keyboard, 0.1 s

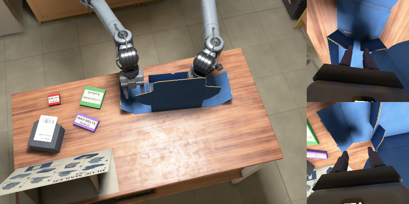R -108 1224 552, 6 94 -33, 99 -3 10, 59. L 155 1264 605, -9 100 -2, 12 -1 -99, 34. Base. Camera 1343, -2 92 39, 100 2 0

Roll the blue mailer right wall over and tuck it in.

R> a26 f2 i1 l1 z4
